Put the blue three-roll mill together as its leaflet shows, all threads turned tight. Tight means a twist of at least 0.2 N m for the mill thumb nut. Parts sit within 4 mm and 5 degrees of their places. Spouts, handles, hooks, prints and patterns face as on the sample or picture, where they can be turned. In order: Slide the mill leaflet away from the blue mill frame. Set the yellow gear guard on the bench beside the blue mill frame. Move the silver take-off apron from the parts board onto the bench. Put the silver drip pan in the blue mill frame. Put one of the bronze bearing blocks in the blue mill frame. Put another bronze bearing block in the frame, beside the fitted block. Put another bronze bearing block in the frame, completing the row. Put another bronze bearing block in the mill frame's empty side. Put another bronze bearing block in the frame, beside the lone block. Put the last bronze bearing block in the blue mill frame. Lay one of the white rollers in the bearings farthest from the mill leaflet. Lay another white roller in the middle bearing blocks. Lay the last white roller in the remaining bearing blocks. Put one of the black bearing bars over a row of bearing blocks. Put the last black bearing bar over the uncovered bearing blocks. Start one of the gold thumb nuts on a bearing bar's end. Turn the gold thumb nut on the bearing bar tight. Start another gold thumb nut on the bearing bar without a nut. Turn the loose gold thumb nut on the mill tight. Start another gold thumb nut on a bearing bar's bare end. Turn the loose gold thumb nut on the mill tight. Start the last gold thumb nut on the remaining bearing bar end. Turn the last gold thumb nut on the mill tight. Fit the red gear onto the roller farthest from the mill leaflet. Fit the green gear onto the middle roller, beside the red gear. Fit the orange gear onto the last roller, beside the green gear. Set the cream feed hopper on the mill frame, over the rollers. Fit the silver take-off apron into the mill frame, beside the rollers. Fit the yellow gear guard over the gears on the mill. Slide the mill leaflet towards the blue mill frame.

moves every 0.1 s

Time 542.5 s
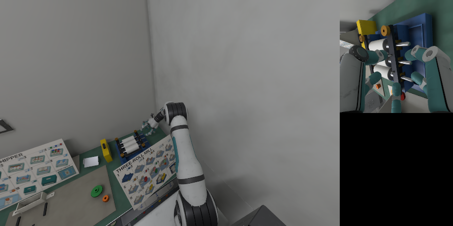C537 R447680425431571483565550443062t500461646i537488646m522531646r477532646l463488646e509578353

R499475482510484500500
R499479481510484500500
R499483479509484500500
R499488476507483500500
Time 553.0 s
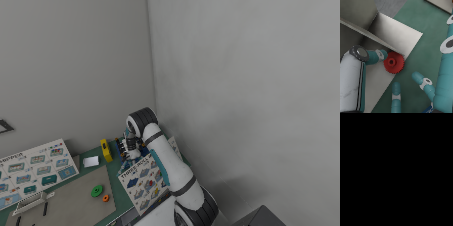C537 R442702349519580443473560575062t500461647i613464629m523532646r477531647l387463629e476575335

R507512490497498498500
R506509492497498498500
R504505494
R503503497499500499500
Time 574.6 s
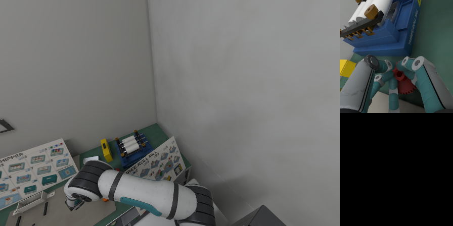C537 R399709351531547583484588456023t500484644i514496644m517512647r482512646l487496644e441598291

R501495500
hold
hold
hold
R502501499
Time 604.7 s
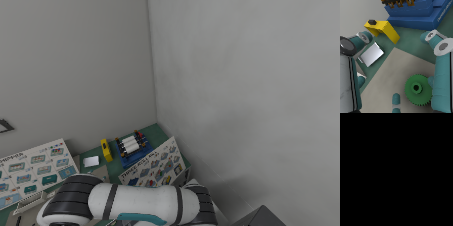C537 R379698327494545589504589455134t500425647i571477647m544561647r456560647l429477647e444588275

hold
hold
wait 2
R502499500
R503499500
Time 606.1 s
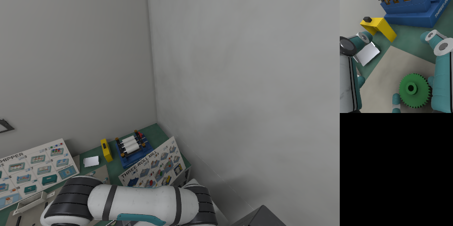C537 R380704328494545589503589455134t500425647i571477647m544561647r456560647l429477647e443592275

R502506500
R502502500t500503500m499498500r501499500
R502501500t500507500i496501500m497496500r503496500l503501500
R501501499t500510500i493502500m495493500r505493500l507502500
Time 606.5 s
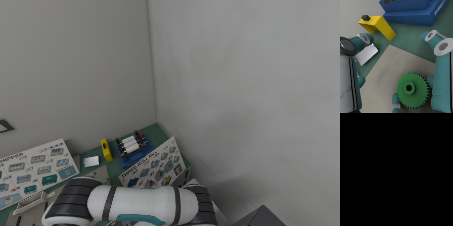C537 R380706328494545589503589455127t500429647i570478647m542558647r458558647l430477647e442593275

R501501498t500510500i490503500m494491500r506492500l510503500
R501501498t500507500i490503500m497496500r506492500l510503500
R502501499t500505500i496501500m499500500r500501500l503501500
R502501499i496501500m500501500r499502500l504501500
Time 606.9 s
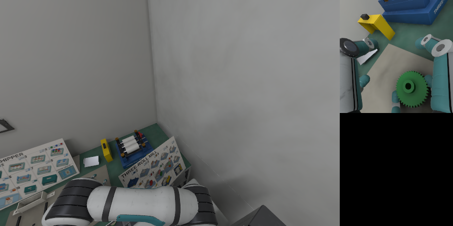C537 R380707327494545589503589455113t500438647i560480647m540553646r460553647l439480647e442594275

R501501498t500494500i499500500m497498500r503498500l502500500
R501501498t500496501i493502500m494493501r507492500l507502500
Rt500498500i493502499m493492500l507502499
Rt500505500i491503499m492491500r508491500l509503499
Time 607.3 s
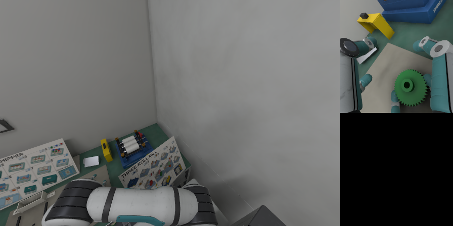C537 R380708327494545589503589455110t500435647i554482647m539549647r461548647l446482647e442595274

hold
hold
R501497500i506498501m497503500r503503500l494498501
R501496500
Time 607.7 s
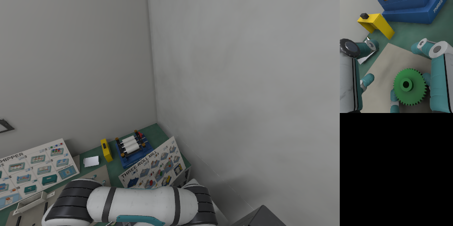C537 R380707327494545589503589455106t500439647i553483647m539548647r461547647l447483647e442595274

R501492500r504504499l493498500
R502487500i503499500m495502500r505503500
R502484500m494501500r506501500
R501484499r506500500
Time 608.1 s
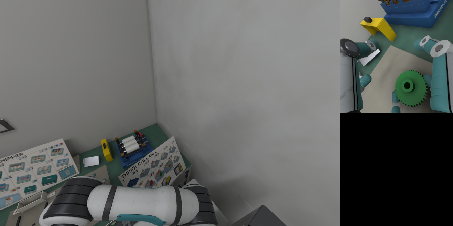C537 R381703327494545589503589455110t500439647i557481647m539551647r461552647l442481647e443591275

R501486499m493499500r507498500
R502490500r507498499
R501494500m492497499r508497499
Rr509497499
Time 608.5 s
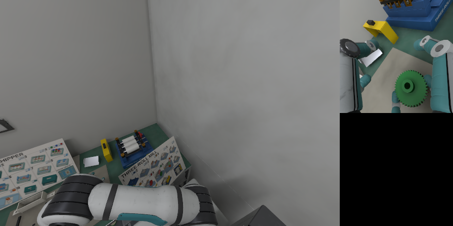C537 R380699327494545589503589455110t500439647i557481647m538551646r462551646l442481646e444588275

Rm491496500r509497500
Rm491496500r509497500
R502498500m490496500r510496500
R504494503498499501500
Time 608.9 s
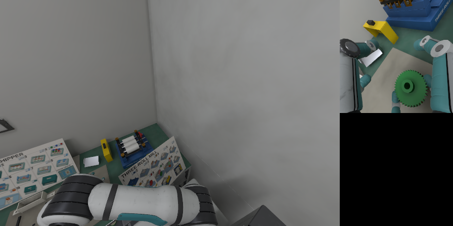C537 R381699327494545589503589455109t500439647i557481647m538551646r462551646l442481646e445588275

R507488508496499503500m489496500r511496500
R513478515494499506500r511496500
R517470522492498508500r512496500
R521463526489498510500m488495500r512495500
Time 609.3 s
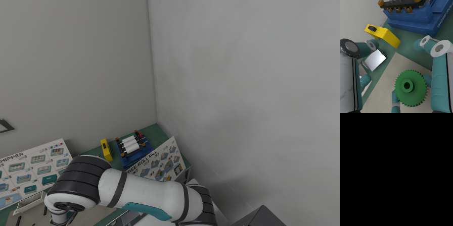C537 R386689335487554583496584445108t500439647i557481647m538550646r462550646l442481646e452574280

R523460528488498511500r513495500
R523459529488499513500m487495500
R523460529489500514500
R523462530489501514500m486496499r514496499
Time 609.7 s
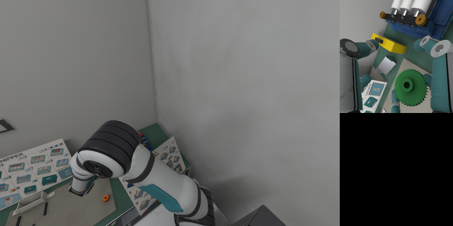C537 R395672347473564572481570431107t500439647i557481647m538549647r462549647l442481646e472553289

R524466531489502513500
R526475534489503512500m485496499
R528484538489504511500r515497499
R530491541489506510500m484496499
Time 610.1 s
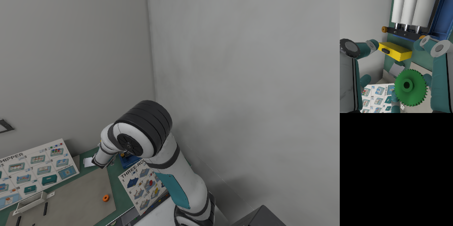C537 R406662363465570562467552421107t500439647i557481647m538549647r462549647l442481646e489544295

R532496542488507509500
R533498543488506509500r516497499
R533499543489506509500m483496499
R533499543490507509500r517497499
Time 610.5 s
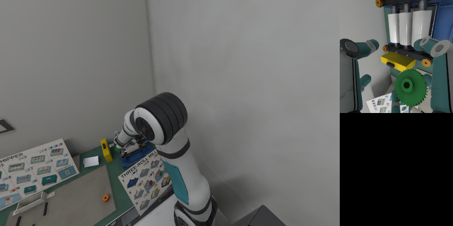C537 R419662382460576552453531418107t500439647i557481647m538549647r462549647l442481646e498542302

R533499543490507509500m482497498
R533499542490506509500
R532500541491505510500m481497498r518497498
R531504540491504510500
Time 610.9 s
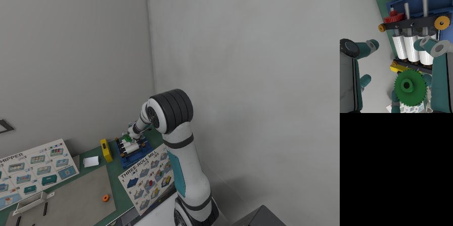C537 R431663399454577545443514419107t500439647i557481647m538549646r462549647l442481646e502544311

R530508540491504510500
R528518537490503510500m480497498r519497498
R526526534488502509500
R525532532488501509500r520497498
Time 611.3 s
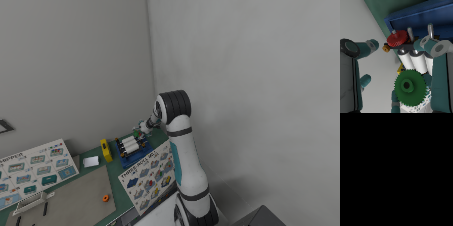C537 R444672417444576532440488421106t500439647i557481647m538549646r462549647l442481646e505551327

R525535531488500509500m479497498
R525536531488499509500
R524535531488499509500r521497498
R521535526490499507500m478497498
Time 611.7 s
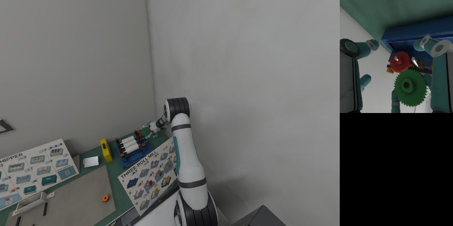C537 R454689430433573517444466425106t500439647i557481647m538549646r463549647l442481646e510569347

R517535521493499506500
R511532513496499504500r522497498
R505528506498500502500m477497498
R502519501
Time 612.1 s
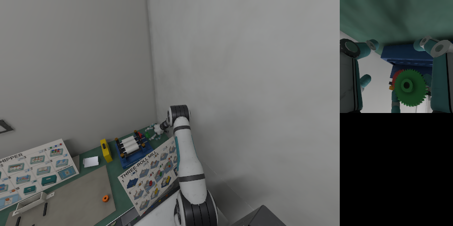C537 R457703435429570512447458426107t500439647i557481647m537549646r463549647l442481646e513585357

R500511499r523498497
R500504499m476497497
hold
Rm475497497r524497497
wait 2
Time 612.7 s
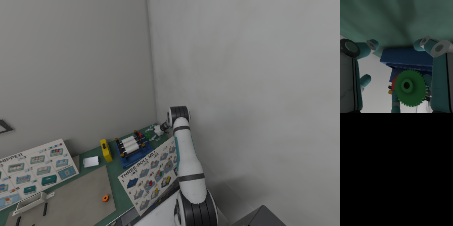C537 R457705435430570512446459426107t500439647i557481647m537550647r462550646l442481646e512587358

Rm475496497r525497497
R500499499
R499499498m474496497r526496497
hold
hold
Rm473496496r527496496
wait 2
R500498498m472496496
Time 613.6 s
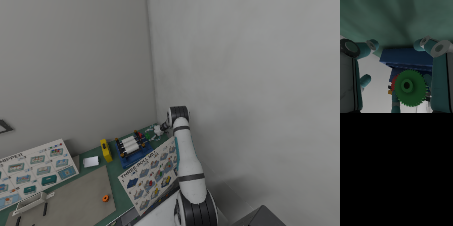C537 R457705435430570512446459426107t500439647i557481647m537550647r463549646l442481646e512587358

R499497496501500500500r528496496
R498496494501501500500m472495496
R497497494501501500500
R496498494m471495496r529496496
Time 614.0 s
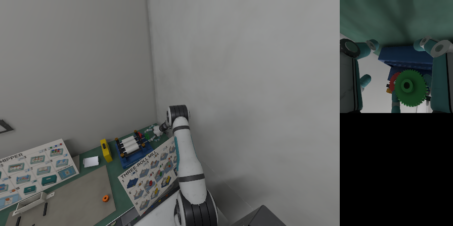C537 R456704433430570514446460426107t500439647i557481647m537550647r463550646l442481646e512585357

R495498495r529495496
R494498495
R493498494r530495495
R493499494m470495495
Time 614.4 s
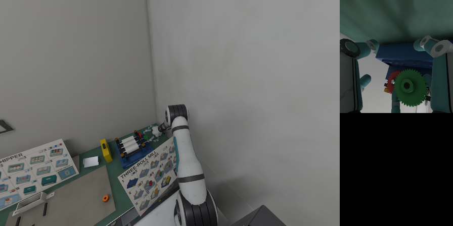C537 R453704431430570514446460426106t500439647i557481647m538549647r463548646l442481646e510583356

R493499494
R494499495
Rm469497495r530497495
hold
Rm468498495r531498495
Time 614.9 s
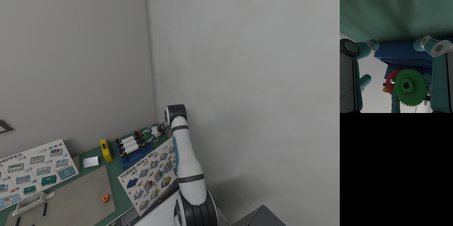C537 R452704430430570514446460426105t500439647i557481647m537547646r463548646l442481646e509583356

Rm468499495
Rm467499495
Rt500497499i503499499m469503496r530501496l497499500
R499500499t500493500i507498500m471507497r527505497l494498500
R500501500t500490500i510497500m473511498r525509498l491497500
R501501500500501500500t500489500i511496500m476515498r522513499l489497500
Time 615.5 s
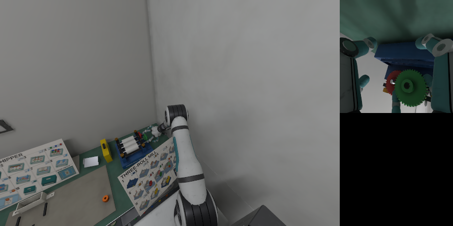C537 R452704431430570514446460426113t500433647i563480647m537551647r463552647l437480647e509584356

R500500500t500490500i510497500m479517498r520515499l490497500
R500499499m481515498r518513499
R500499499t500497500m482514498r518511498
Rm482513497r518509497
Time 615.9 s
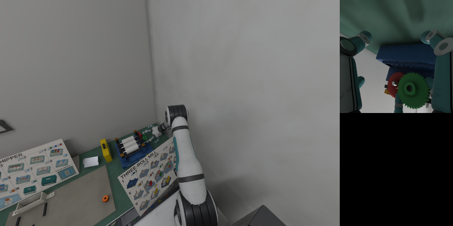C537 R453705432430570514445461426133t500424647i573477647m537562648r462564648l428477647e510584356

R499499498m482511496r517507497
R500499499m483510496r516505498
R500499499m485509497r515503498
R500498499m486507497r514502499
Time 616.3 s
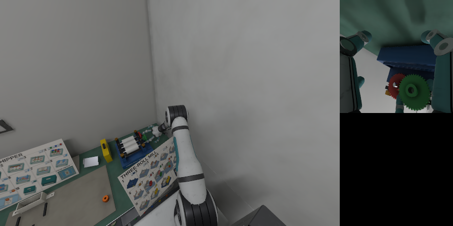C537 R454705433430570515445461426138t500424647i573477647m537567647r462568647l428477647e510585357

R500498499m487505498r513501499
Rm488504498r512499499
R500498498m489503498r511498499
Rm490502499r510498500
Rr509497500
R501498499t500503500i498500500m503497501r497495501l503501500
R503498500t500507500i495502500m506496501r494495501l506502500
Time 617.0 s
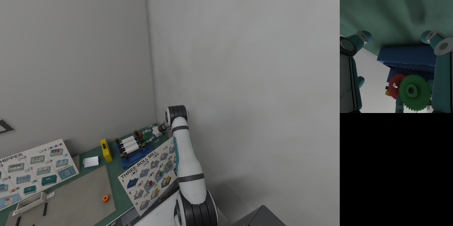C537 R454705433430570514445461426138t500424647i573477647m538567646r461567646l428477647e510585357

R506498502t500510500i492503500m507495501r494495501l509503500
R508499503t500510500i490503500m505497500l511503500
R507499503499500500500t500507500i490503500r498499500l511503500
R505498501498500499500t500505500i490503500l511503500
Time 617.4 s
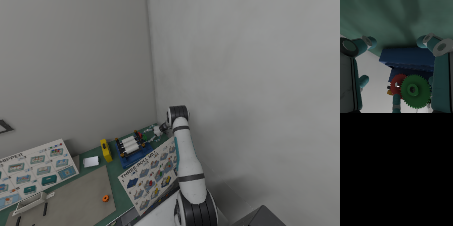C537 R456705435430570514445460427130t500435647i562480647m545563647r455562647l439480647e512586358

R502498499498500499500t500503500i489503500m501501500l511504500
R500498498498500498500t500504500i489503500l511504500
R499498498498500498500t500504500i489504500l511504500
R499497498498500499500t500505500i489504500l511504500
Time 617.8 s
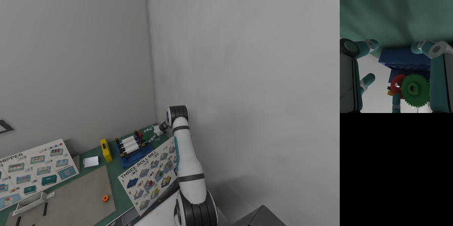C537 R457705434432572512444459428128t500440647i550483647m546564647r455562647l452484647e511586358

R500497497498500499500t500505500i489504500l510503500
R500498497498500498500t500505500i495502500l505501500
R499498497498500498500t500505500i494502500l504501500
R499498497498500499500t500507500
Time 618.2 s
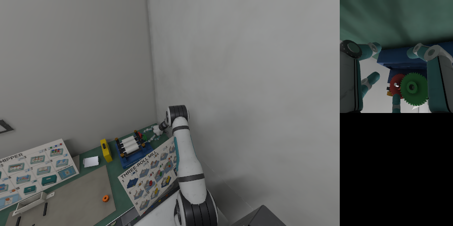C537 R456704433434574509443458429124t500446647i541487647m546564647r455562647l460487647e511585357

R499497497497500499500t500509500
R499497497497500498500t500511500
R499497498498500498500t500502499i496501498m498497500r502497500l504502499
R499498498498500499500t500509497i485505495m489484501r511484501l515505495
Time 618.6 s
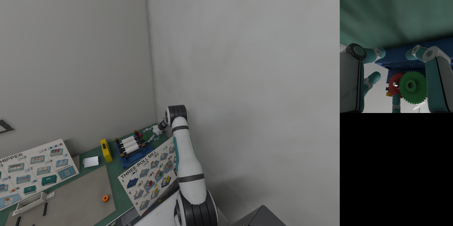C537 R456704433435576506442456431116t500456647i538488647m546563647r455562647l462488647e510585357

R499498497498500499500t500502500i500499500m499499500r501499500l499500500
R499498497498499499500t500503501i504499501m500500499r500500499l496499501
R499497497498500498500t500501501m501501499r499501499
R500498497498500498500i504499501m497495499r503495499
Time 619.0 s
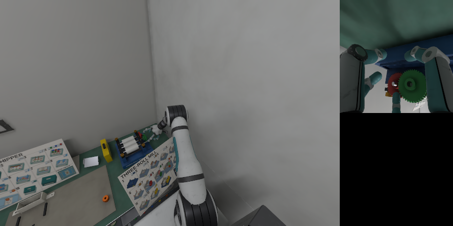C537 R455703432437578504441456432106t500459646i536488646m543558647r459557647l463488646e509584356

R500498497498500499500t500501500m494492500r506492500
R500498498498500499500m493491500r507491500
R499497498498500498500m493491500r507491500
R499497497498500498500m493491500r507491500
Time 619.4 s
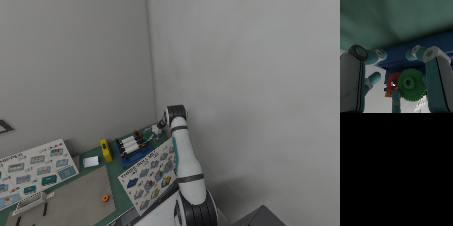C537 R455703431439579501440455434091t500460646i538488647m536549647r464548647l462488646e509584356

R498498496498500499500t500503499i496501499m497497500r503497500l504501499
R497499496t500513496i482506494m488486498r512486498l517505494
R496499496499500500500t500522491i470510486m479475492r521475492l529509486
R494499495t500522490i469510483m475471489r525471489l530510484
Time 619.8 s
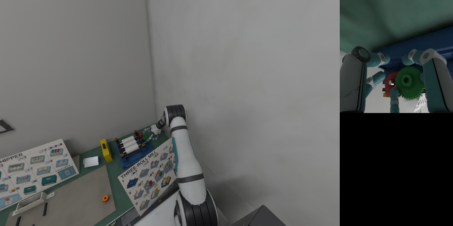C537 R454702429439580499440453435074t500472643i523493642m536540646r464539646l477492641e508584356

R493500495500500499500t500510496i485505492m478479493r522480492l515505493
R492500494t500480508i526491511m502505505r498506505l475492511
R493499494i530490514l471490513
R494499493i526491511m510514508r490515508l474492510
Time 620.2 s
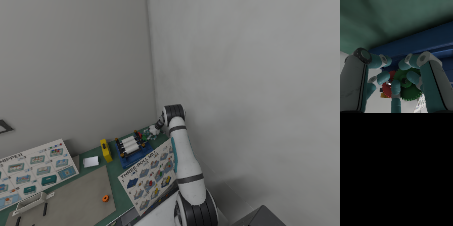C537 R451702428440580499439454435046t500467645i526491644m519523643r481524644l474492644e506583355

R493499493m507513504r493513504l489496503
R493500494m506513503r496512503
R493500495m504513502r497512502
Ri501500500m502511502r498511502
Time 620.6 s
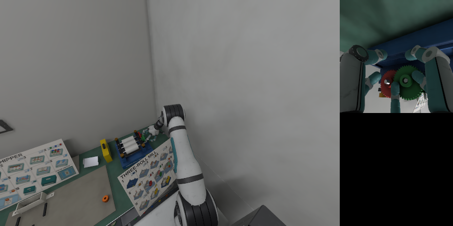C537 R449702426440580499439454435063t500460647i537488647m525531647r475530647l463488646e505582354

Rr499510501
Rm501509501
hold
R498499497t500497500i503499500m503511501r498511501l497499500
R501498499t500494500i506498500m505515500r496515500l493498500
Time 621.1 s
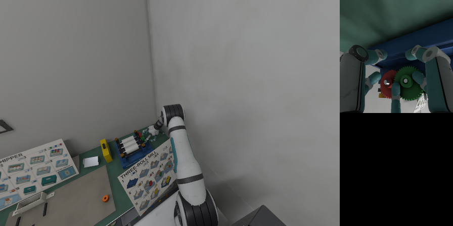C537 R449702426440580499439454435065t500460647i538488647m524532647r475533647l462488646e505582354

R504494500t500494500i506498500m506516500r495516500
R507487499502501500500m506514500
R505478494505502500500
R500468486508503500500
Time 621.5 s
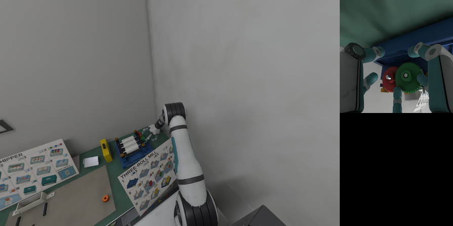C537 R452697426440580503438456435086t500454647i544486647m529543647r471546647l456486646e507577352

R494460478511505499500m502504500r500499500
R489455473513506498500m499495500r502492500
R487454470513505497500m497491500r502491500
R486455470514504496500m497491500r502493500
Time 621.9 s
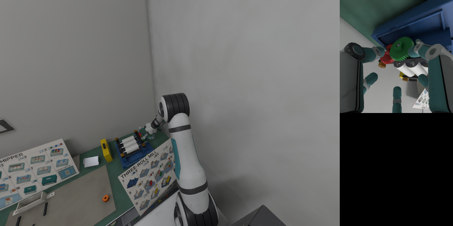C537 R448679417443579523432471433083t500454647i544486647m530543647r471542647l456486646e507557334

R486457470514504496500
R487458469514503495500
R486462467513502494500
R483470464511501493500
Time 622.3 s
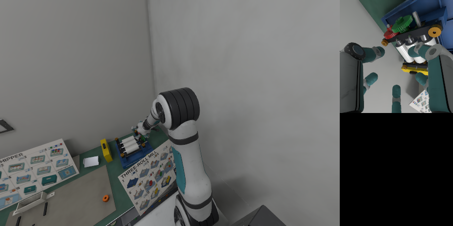C537 R442660403451576542427491432078t500454647i544486647m528538647r472539647l456486646e508543311

R484481466509500494500
R489491475505499496500
R493498483503499497500
R494499486502498498500
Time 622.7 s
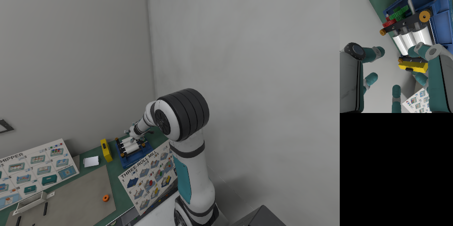C537 R436655392457575550427503432078t500454647i544486647m528538647r472539647l456486646e509539301

R494499485502498498500
R494499485502499498500
R493499483503499497500
R488499471505498496500
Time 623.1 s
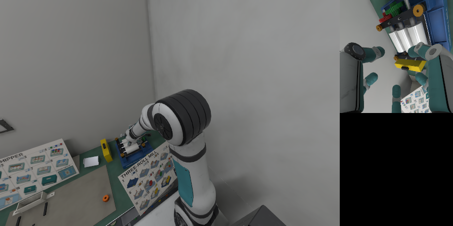C537 R433655385459575552429509430078t500454647i544486647m528538647r472539647l456486646e509538297

R481499458508496494500
R478499451509495493500
R477499450509495493500
R477499451509495492500
